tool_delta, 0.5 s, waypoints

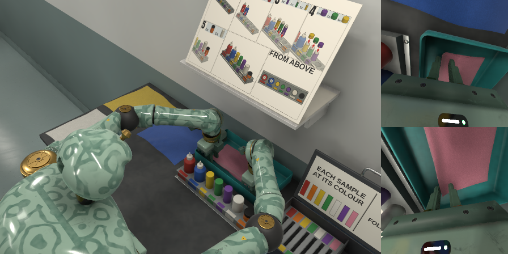R 234 938 736, 9 99 9, 73 -12 67, 20. L 91 939 892, 9 99 9, 73 -13 67, 20. Base. Camera 962, 0 66 75, 100 0 0

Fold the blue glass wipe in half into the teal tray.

R500501500500500500506 L500500500500500500506 B500500500
